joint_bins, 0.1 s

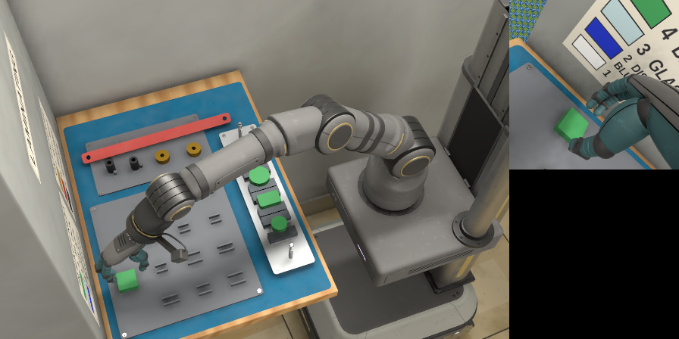R joints 0 41 19 51 -25 54 20, 665 91 871, -1 0 -100, 100 -3 -1, 42, tips 13 12 105, 20 66 105, 5 66 105. Torso joints 337. Base. Camera 614 655 1980, -18 -52 -83, -94 33 0

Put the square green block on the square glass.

128 128 128 129 128 127 129 132 128 128 128 128 128 128 128 128 128 128 128 128 128
